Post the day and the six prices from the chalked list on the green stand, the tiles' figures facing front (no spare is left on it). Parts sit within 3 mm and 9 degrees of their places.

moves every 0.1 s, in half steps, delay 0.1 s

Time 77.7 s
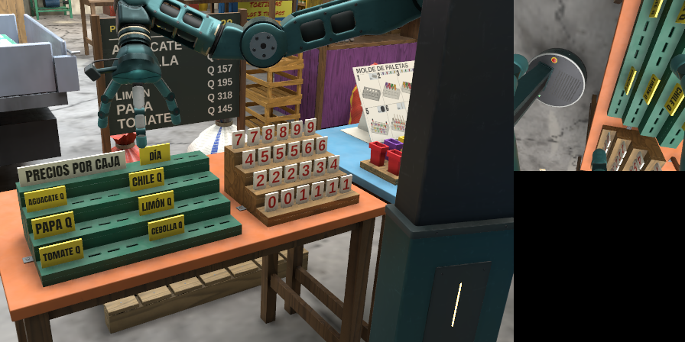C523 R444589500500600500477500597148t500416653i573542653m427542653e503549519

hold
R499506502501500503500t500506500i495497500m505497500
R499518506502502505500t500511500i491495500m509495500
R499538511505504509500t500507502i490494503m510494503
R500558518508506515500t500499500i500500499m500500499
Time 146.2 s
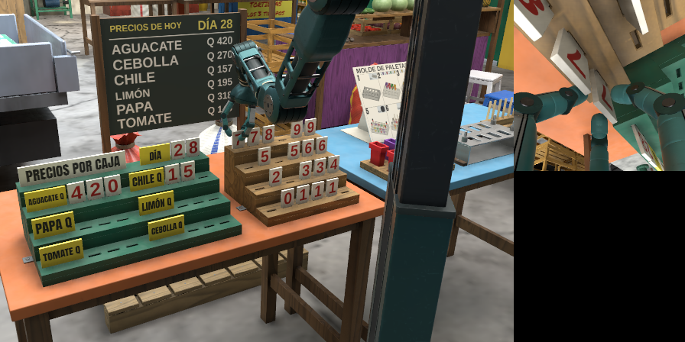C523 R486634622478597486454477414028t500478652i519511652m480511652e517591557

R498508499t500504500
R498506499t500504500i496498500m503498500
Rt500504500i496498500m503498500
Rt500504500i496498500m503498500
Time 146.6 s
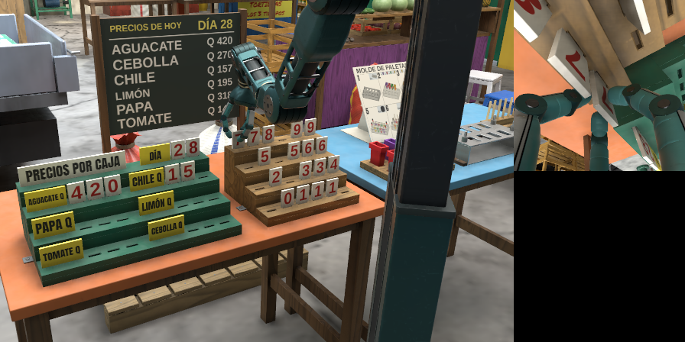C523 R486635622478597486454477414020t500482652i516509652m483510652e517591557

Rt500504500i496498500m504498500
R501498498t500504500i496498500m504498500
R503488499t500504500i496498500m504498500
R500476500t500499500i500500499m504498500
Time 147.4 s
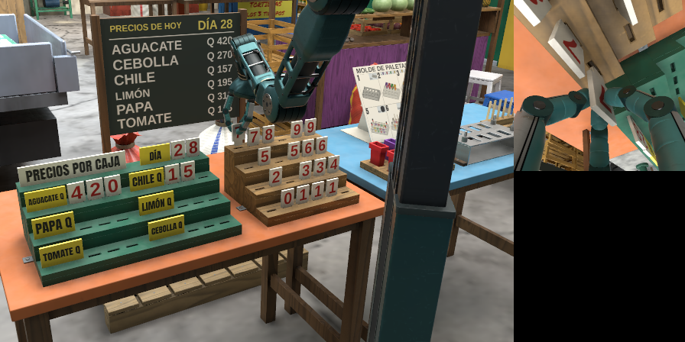C523 R485628621478597487454478414010t500486653i513507653m491505653e516591557

R443500418495500496500t500513493i483490490m515492489
R439508409493502497500t500515491i479488486m518489486
R437520408493502497500t500512493m517490488
R441530415495500497500m516491489
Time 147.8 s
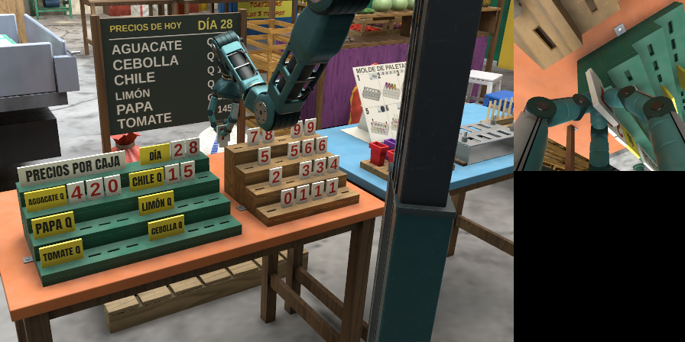C523 R474626605480597485453477415002t500492650i512507652m494504650e512594549

R456542435494500499500i480488487
R471550458
R488546479
R496532494
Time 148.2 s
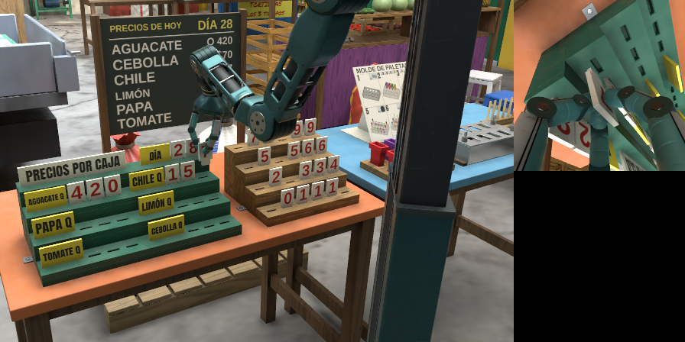C523 R464635590481596482452474416002t500492650i512507652m494503650e510597541

R500518500500500500500
hold
hold
hold
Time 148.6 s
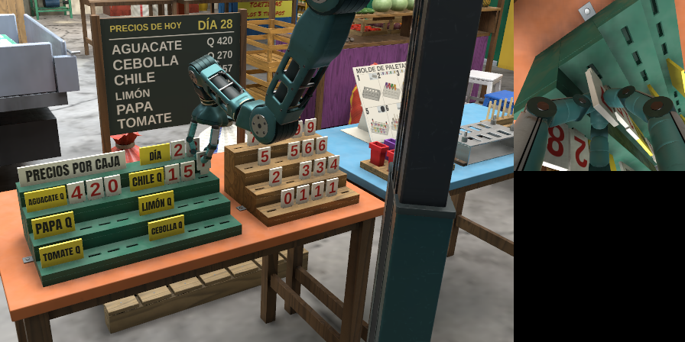C523 R464640590481596481452474416002t500492650i512507652m494503650e510598540

R498502499496500503500
R498506499496500505500
R498508499496500503500
R500510500
R500514500
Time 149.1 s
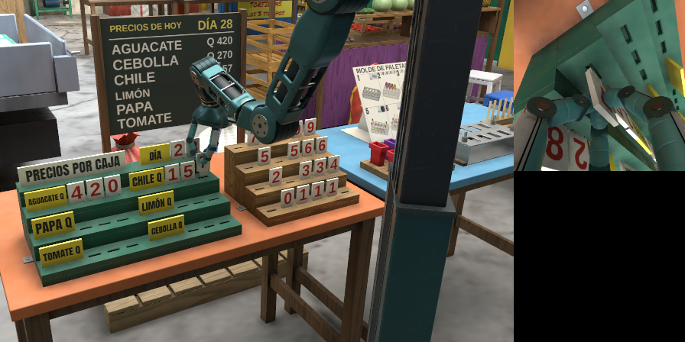C523 R463641589479596479453471417002t500492650i512507652m494503650e511598540

R500518500
R498518499
R500514500
R501508498
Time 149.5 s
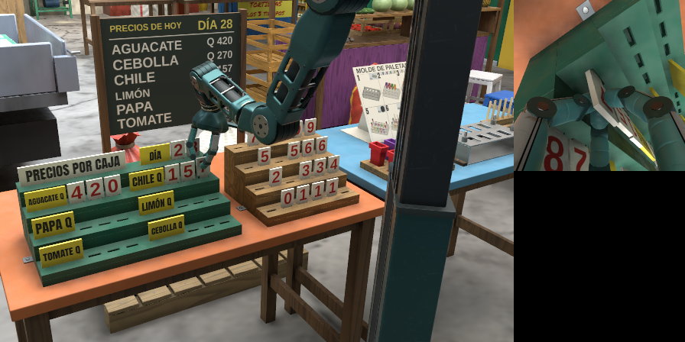C523 R463644589479595479453471417002t500492650i512507652m494503650e511598540

R500504500
hold
R500500500
hold
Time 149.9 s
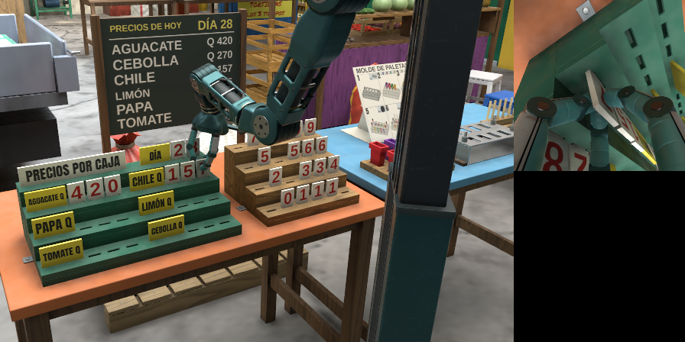C523 R463645589479595479453471417002t500492650i512507652m494503650e511598540

Rt500504497i486492491m509495493
R500498500t500494501i498499497m497502499
Rt500487503i506504500m488507502
R500494500t500486503i507504501m487508503
R500486500t500489502i507504501m488507503
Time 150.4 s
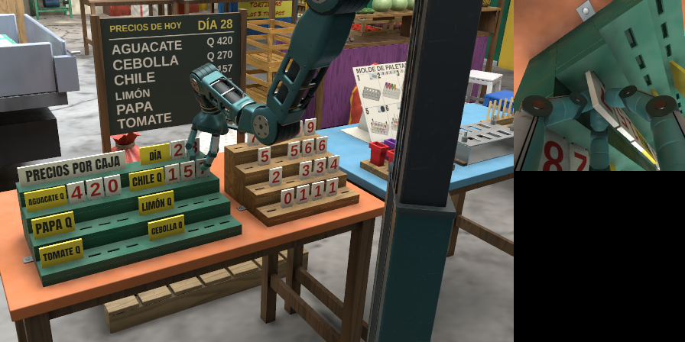C523 R463645589479595479453471417010t500486651i513508651m490506650e511598540

R500478500t500497501i503502501m495503501
R505466503m499500500
R515456505t500501500
R540458514
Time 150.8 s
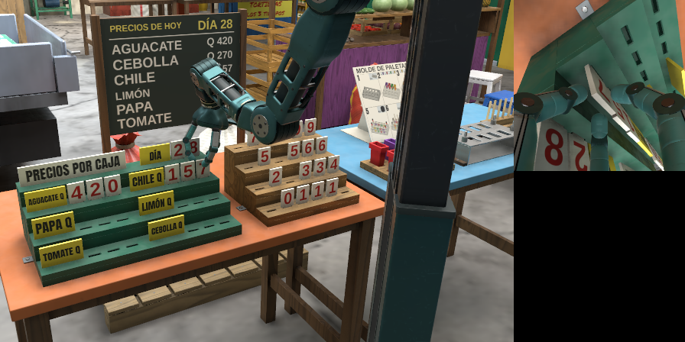C523 R464640589479596479453471417029t500477653i519511653m480512653e511598540

R568468525499500502500
R587484530498500504500
R597494533500500504500
R599500533499500506500
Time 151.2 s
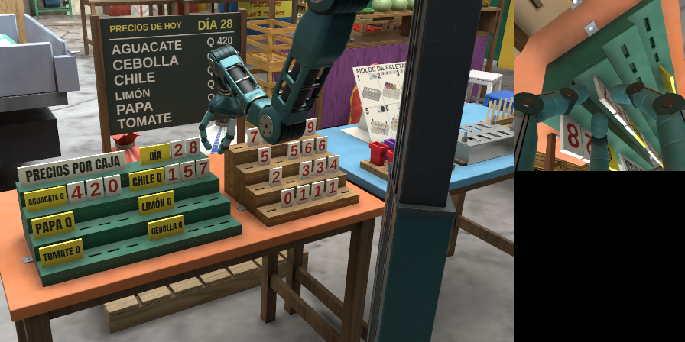C523 R476633594477595479453470417028t500478653i519511653m481511653e516599542

R600502536501500507500
R598504535501498507500
R598504535501498507500
R599504533499500506500
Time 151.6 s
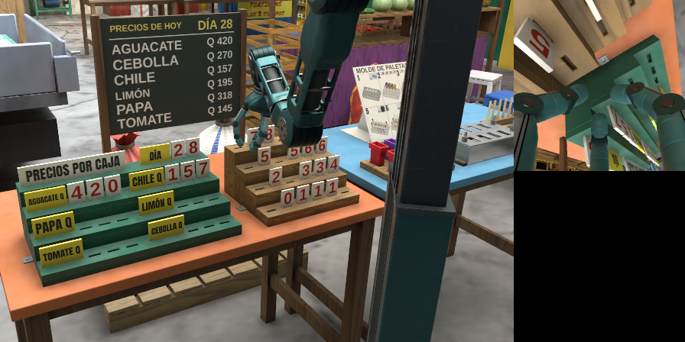C523 R498634601472594479455468416028t500478653i519511653m481511653e527601542

R599508533499500506500
R598514535501500507500
R597522534502500505500
R589536531501500503500
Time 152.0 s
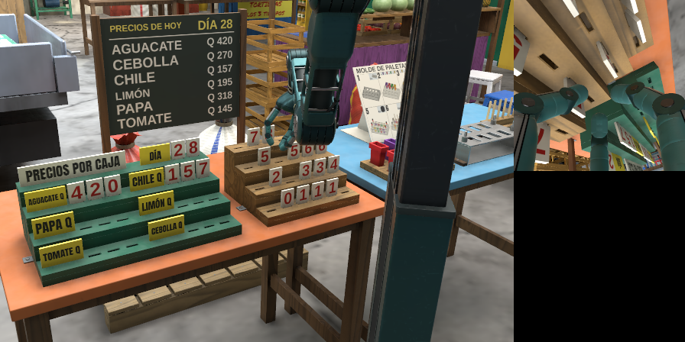C523 R519635609467592479458465416028t500478653i519511653m481511653e535600545

R576548527
R551556518
R526558510
R507548503
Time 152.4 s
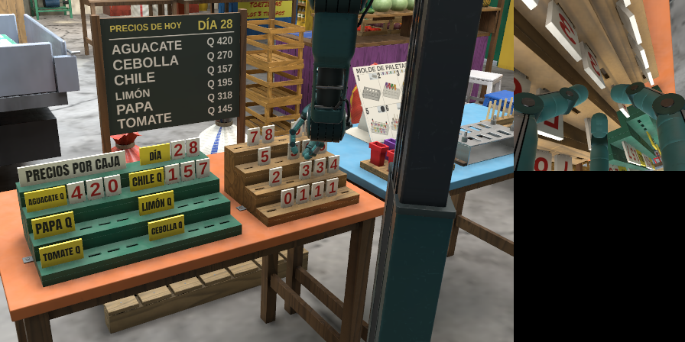C523 R536645614465591478459464416028t500478653i519511653m481511653e541599547

R500532500
R499514497
R501504498
R500500500
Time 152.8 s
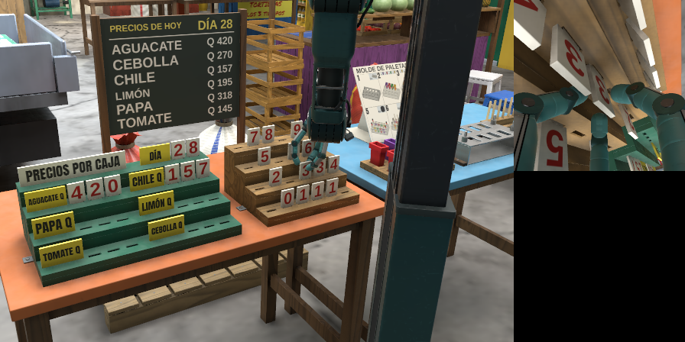C523 R537652614466591479458465416028t500478653i519511653m481511653e541599547

hold
Rt500503500i497498500m503499500
R499504502t500506500i495497500m504497500
R499508502499502502500m504497500
R500508500t500506500i495497500m505497500
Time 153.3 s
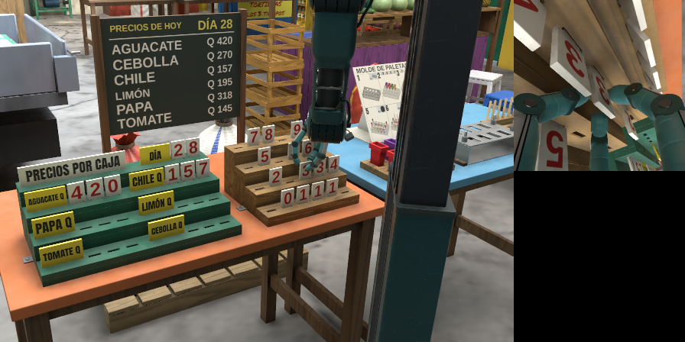C523 R537653615466592479458465416023t500481653i517510653m483510653e541599547

R500506500t500506500i495497500m505497500
Rt500506500i495497500m505497500
Rt500506500i495497500m505497500
R500500500t500500499i499499499m505497499
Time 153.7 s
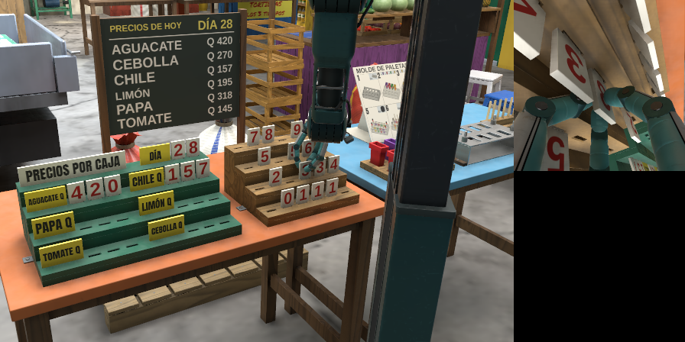C523 R537654615465591479458464417010t500488653i512507653m488507653e542599547

R500498500m506497499
R500490500t500499499m506497499
R498474499t500502499i496498498m502499498
R495450496t500508497i488493494m508495494
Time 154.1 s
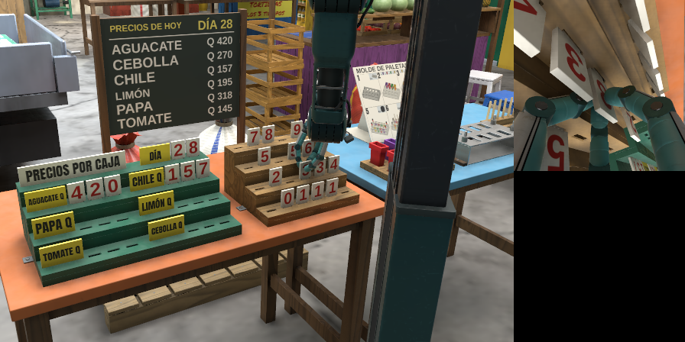C523 R537653615465591479458464417008t500488652i513508653m492505653e542599547

R488430492t500513494i481489489m515491489
R466424479t500515492i477487485m519489486
R442430464
R421446452
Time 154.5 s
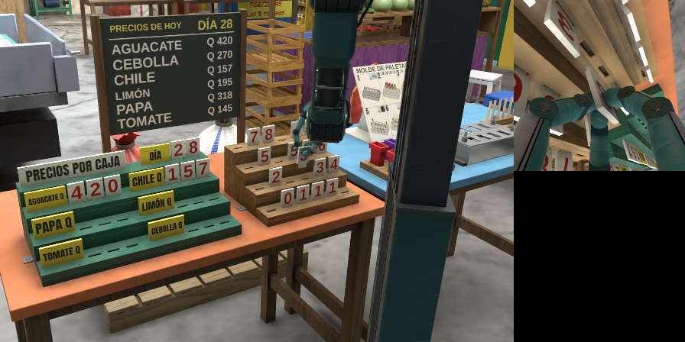C523 R533640613465591480457465417002t500492651i512507653m494504651e540599546

R409464444
R405480440
R405488440
R404494441
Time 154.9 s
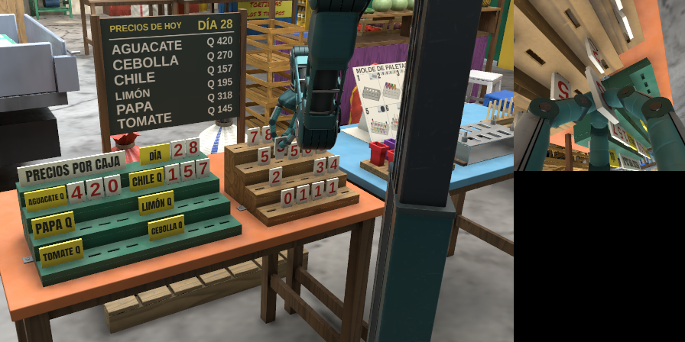C523 R514631601465592480457465416002t500493651i512507653m494503651e534602540

R404500441496498500500
R402502441
R403502439498500499500
R404504441498500499500
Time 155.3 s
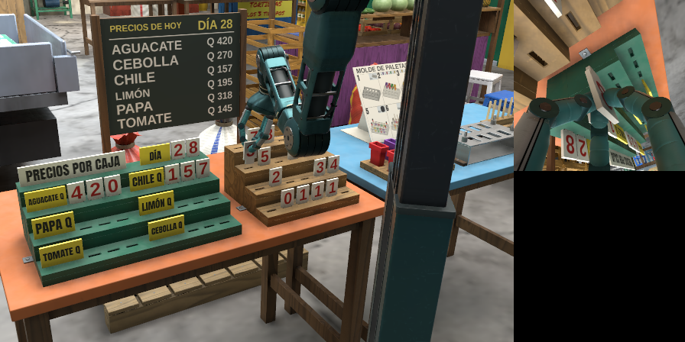C523 R493631589466591478458464417002t500493651i512507653m494503651e528604533

R404504441
R404504441497500501500
R405504440
R404502441497502501500
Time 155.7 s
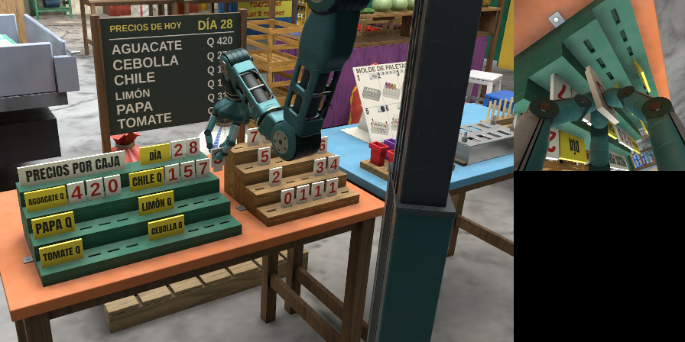C523 R472632576467592477457464417002t500493651i512507653m494503651e522603530

R402502441
R404502441498500499500
R405504440496500498500
R404504441
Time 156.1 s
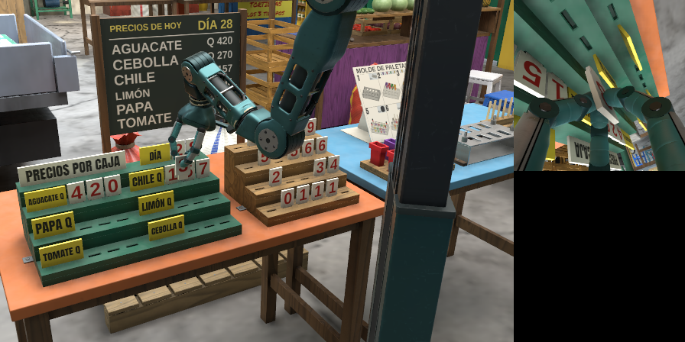C523 R451632563467592477456463418002t500493651i512507653m494503651e512601529

R404502441497500501500
R404502441
R404504441
R404506441
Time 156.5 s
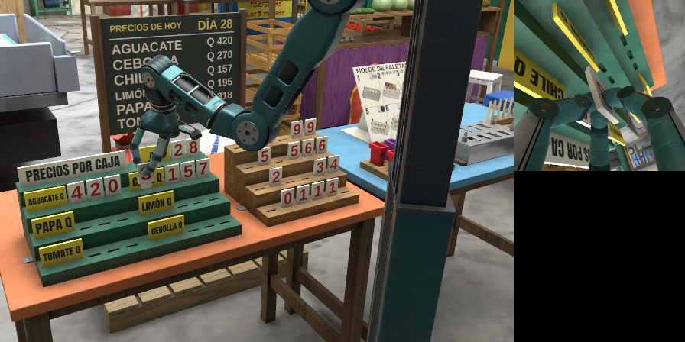C523 R430633550468591475456462418002t500493651i512507653m494503651e499596527

R405508440497500501500
R408520441
R414532448
R435546460
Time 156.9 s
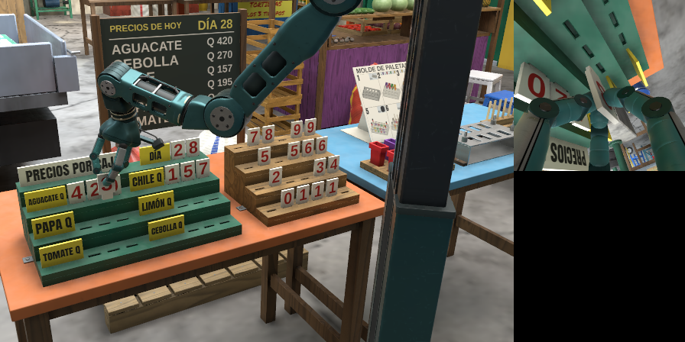C523 R409636538468591474456462419002t500493651i512507653m494503651e484587524

R458554476
R481548489
R496534498
R502518501
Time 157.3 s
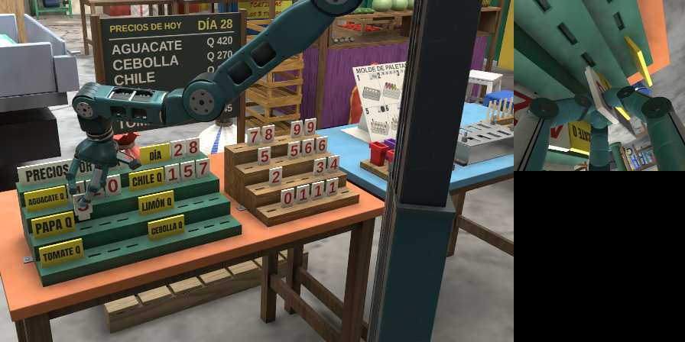C523 R399646531468591474456461419002t500493651i512507653m494503651e475579522

hold
hold
R499510502499498497500
R499518502498496495500
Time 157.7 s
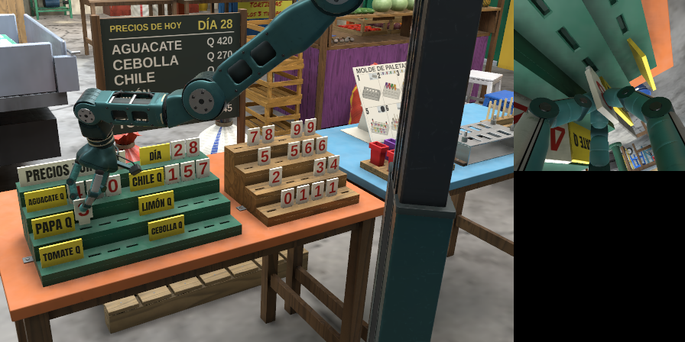C523 R399648531467591474456461419002t500493651i512507653m494503651e475578522

R499520502
R502520501
R502518501
R502514501
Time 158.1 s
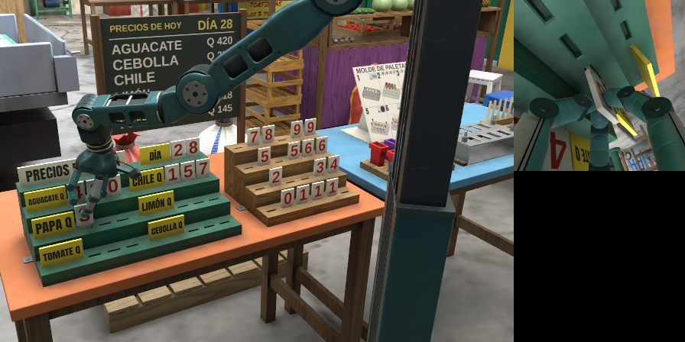C523 R399653532470591473457461419002t500493651i512507653m494503651e471575523

R500508500
hold
hold
hold
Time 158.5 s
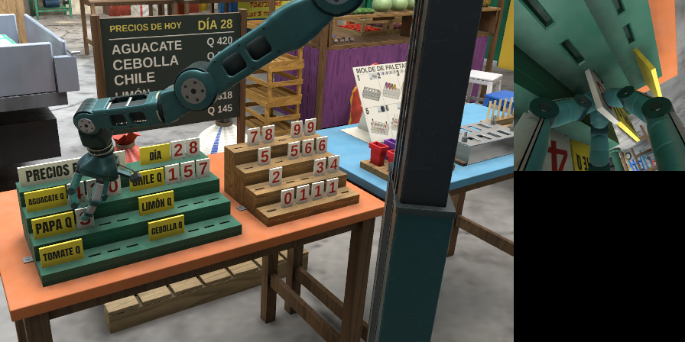C523 R399655532470591473457461419002t500493651i512507653m494503651e470574523

hold
R500500500t500510494i480489487m515491489
Rt500500498i491495494m504498496
R500498500t500489501i503502498m492505500
R500496500t500486502i507504500m487507502
R497486501t500486502i507504500m486508502
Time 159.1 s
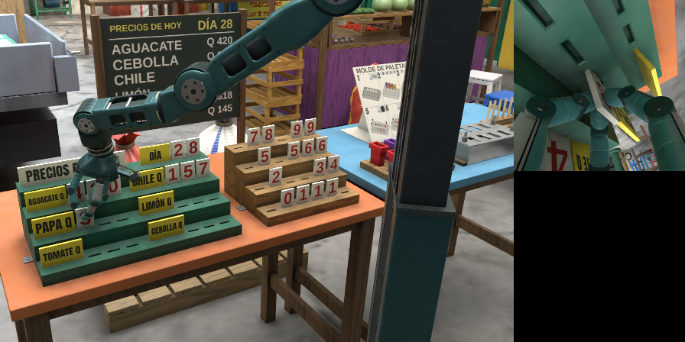C523 R399655532470591473457462419006t500490650i513507652m493504650e471574523

R500474500t500493501m491505502
R509460504t500499500m497502500
R522454510
R550460526501500498500m501499500
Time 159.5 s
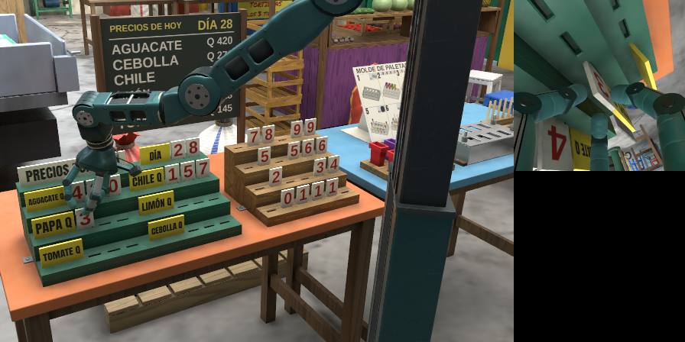C523 R400649532470591473457462418029t500477652i519511652m480512652e474577523

R580472537
R598488546i499500500
R603498549500500500500
R603502549503500499500
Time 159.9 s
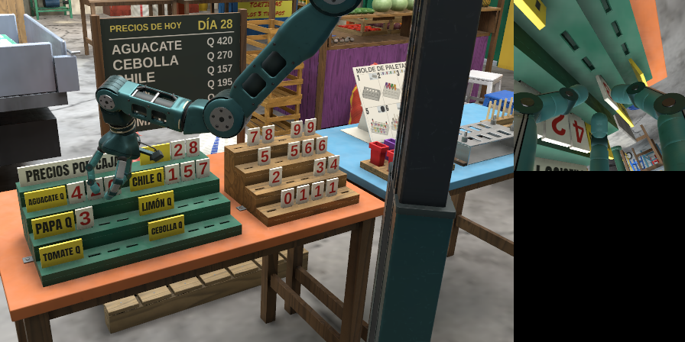C523 R414643539470592474456462418028t500478652i520511652m481511652e488590524

R600502550
R600504550502500496500
R601504548504500497500
R603502549504498497500
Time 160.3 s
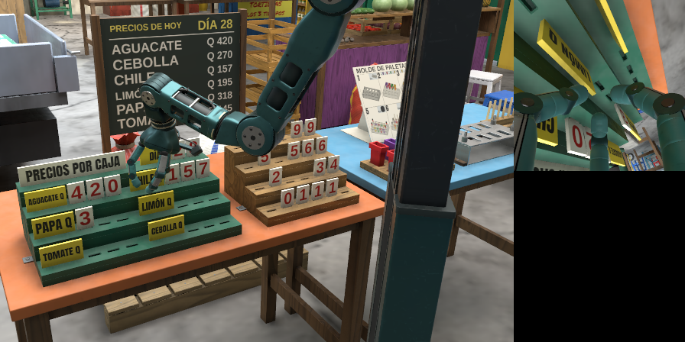C523 R437643550471592475456464418027t500478652i519511652m481511652e505599525

R600502550504498495500
R600502550504500495500
R601504548505500498500
R601504548505500498500
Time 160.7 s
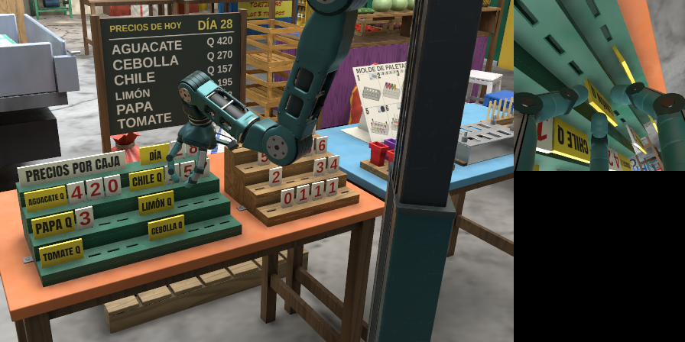C523 R459643560473594478456467417027t500478652i519511652m481511652e519604524

R601502548504500495500
R600502550504500495500
R600502550506500496500
R600502547506500496500
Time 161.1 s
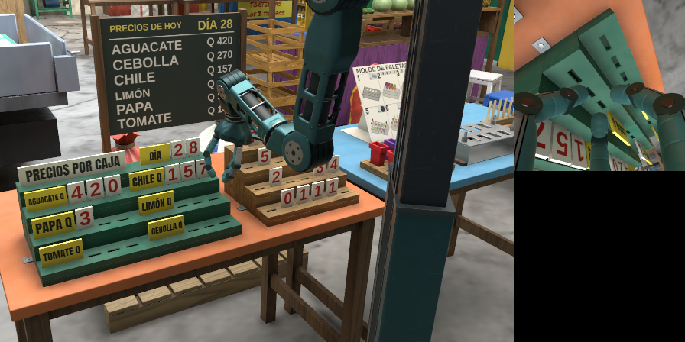C523 R481644570474595480455470416027t500478652i519511652m481511652e530606521

R600502547
R600504550504500497500
R600504550506500496500
R600504550
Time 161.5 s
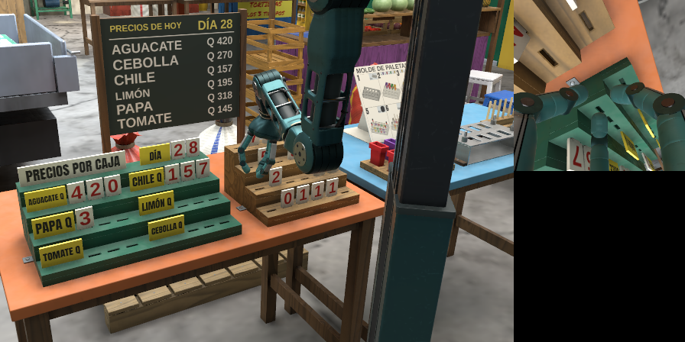C523 R503644581475595483455473415027t500478652i519511652m481511652e535606518

R600504550504500497500
R600510550504500497500
R599518549504500497500
R593532546
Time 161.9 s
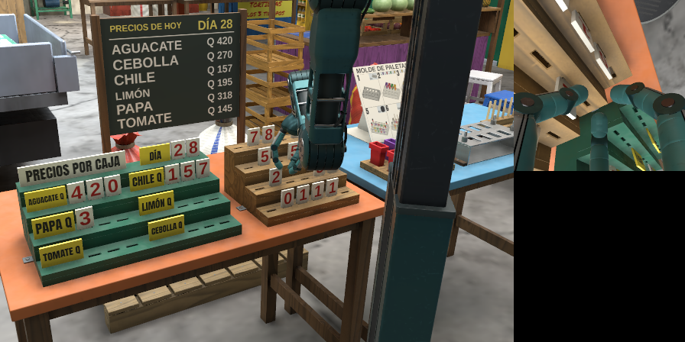C523 R526646591477596485455476414027t500478652i519511652m481511652e536606522

R584546542
R559558530
R533564515
R513554506
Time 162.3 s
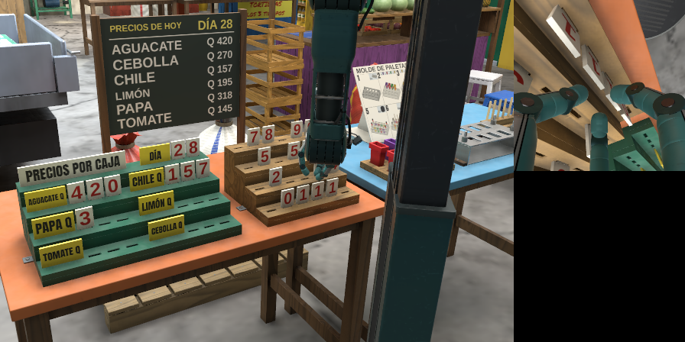C523 R543655600477596486455476414027t500478652i519511652m481511652e540605528

R502536501
R498518499
R498506499
hold
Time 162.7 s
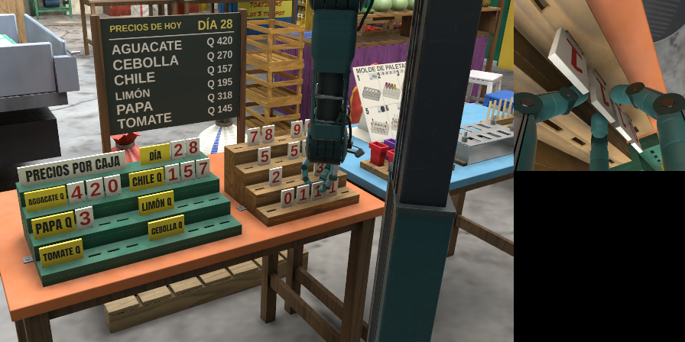C523 R545663600477596486455477414027t500478652i519511652m481511652e540605528

hold
R499504502501502498500t500505500i497498500m504498500
R499508502
R497508501t500505500i496498500m504498500
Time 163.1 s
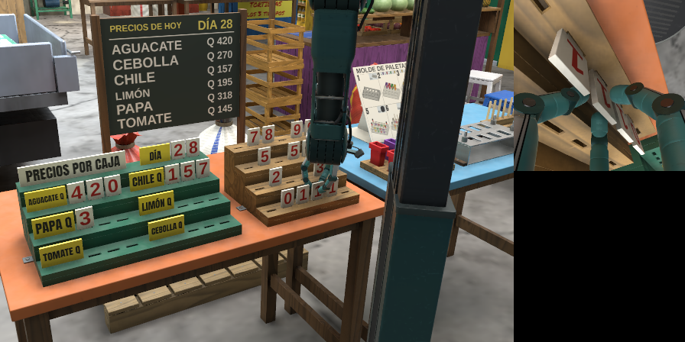C523 R545664601478597487454478414023t500480652i518510652m483510652e540605528

R499504502t500505500i496498500m504498500
Rt500504500i496498500m504498500
Rt500505500i496498500m504498500
Rt500505500i496498500m504497500
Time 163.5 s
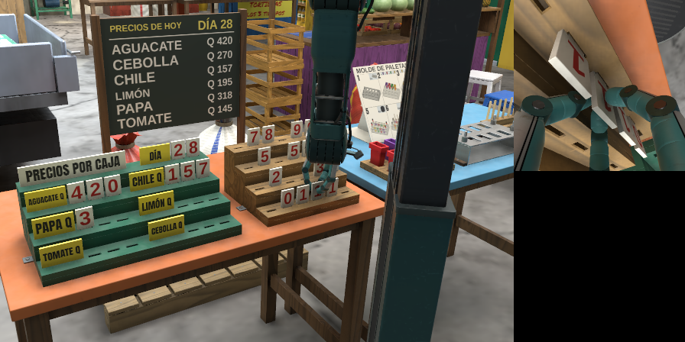C523 R545665601478597487454478414013t500486652i513508652m487507653e540605528

Rt500505500i498499500m504497500
R498490499t500499500i501500500m505497500
R499474497m505497500
R498450499m506497499
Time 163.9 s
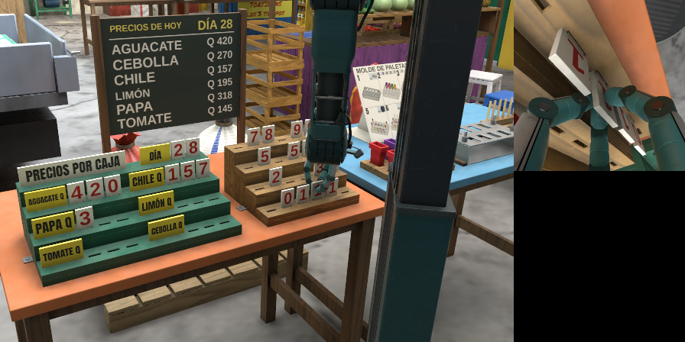C523 R545663601478597487454478414008t500489653i514508653m491505653e540605528

R495430497t500508497i490494495m508496495
R478414490502500501500t500514493i483490490m514492489
R458410480t500517491i478487486m518490485
R436424468503498504500
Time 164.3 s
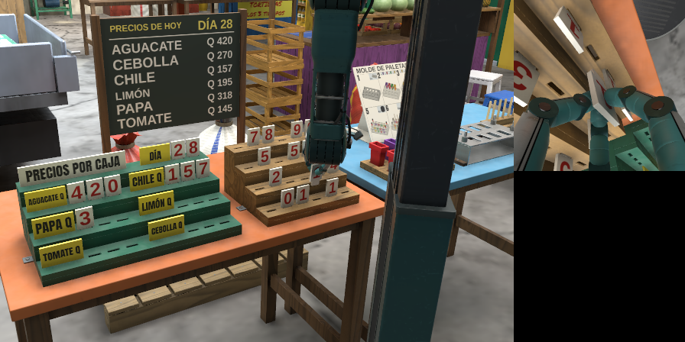C523 R541647599478597488453479414002t500492651i512507652m495503651e539605528

R418444459503498504500m517490487
R407464454503500504500
R401478451503500504500
R400490450503500504500
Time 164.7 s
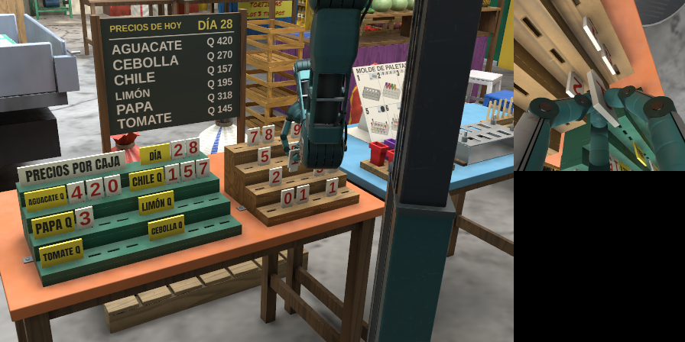C523 R524636591477597491454481413002t500493651i512507652m495503651e536606523

R400496450
R399500452500500504500
R399500452500500504500
R401500451
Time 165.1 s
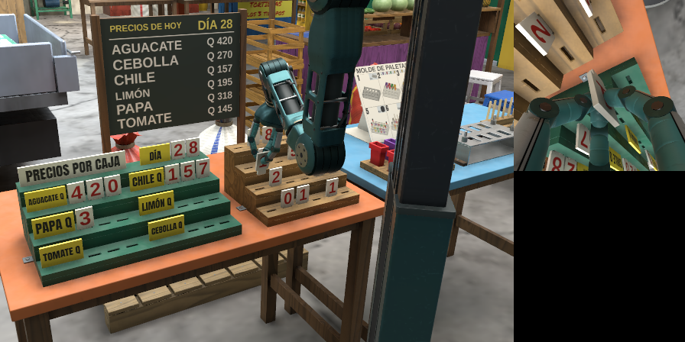C523 R502635580475597493454482413002t500493651i512507652m495503651e535607517

R399500452
R399500452
R399500452
R399500452497500501500
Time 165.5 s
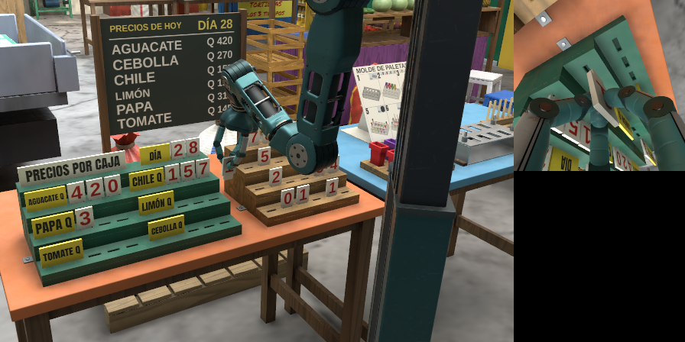C523 R480635570475597494454482413002t500493651i512507652m495503651e531606518

R400498453496500500500
R400498453495500497500
R400500455495500497500
R398500454494500499500
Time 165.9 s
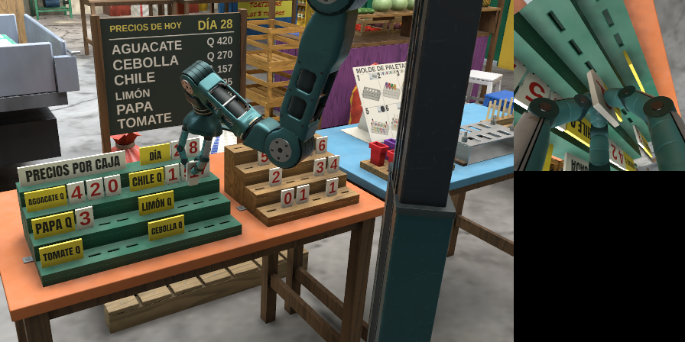C523 R458635560476597491454481413002t500493651i512507652m495503651e519604522

R400498453494500499500
R400498453495500497500
R400498453495500497500
R398498454493500497500
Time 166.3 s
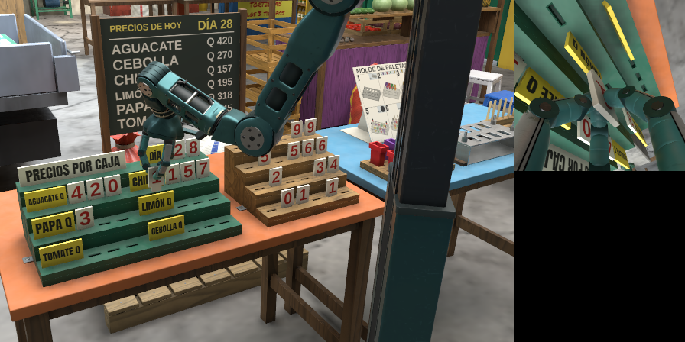C523 R436635550478597488453478414002t500493651i512507652m495503651e502598524

R400502455493500497500
R405516458495500497500
R417532461494500499500
R442546473
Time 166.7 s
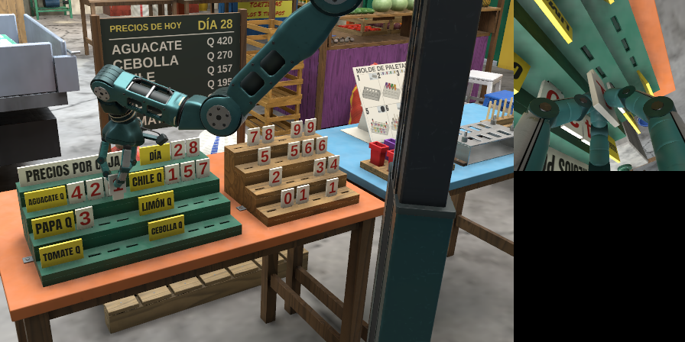C523 R415638540481597483453476415002t500493651i512507652m495503651e484587523

R469554486
R489548495500500500500
R498534499
R500518500
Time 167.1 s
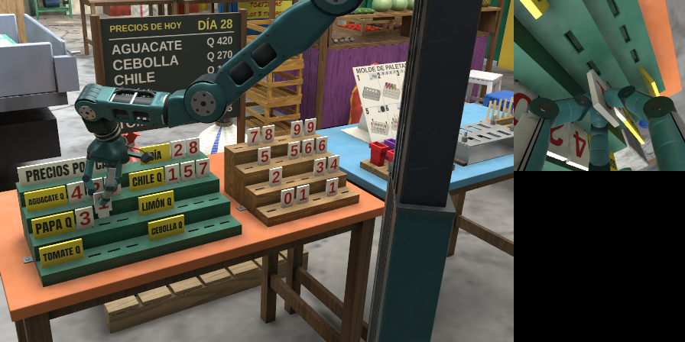C523 R408648537482597482452475416002t500493651i512507652m495503651e476580522

hold
hold
hold
R500508500501504498500
R500516500502506496500
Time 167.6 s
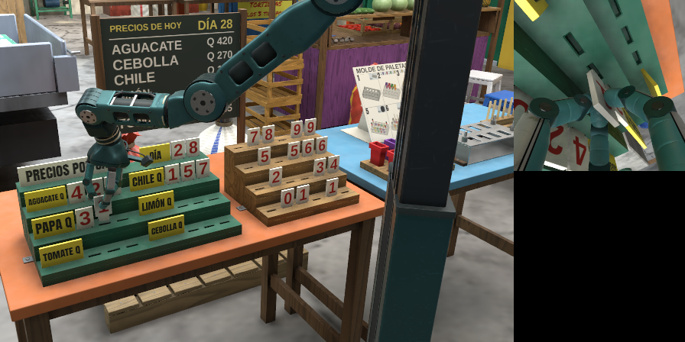C523 R408649537481597482452475416002t500493651i512507652m495503651e475579522

R500520500
R500520500
R500518500
R500514500
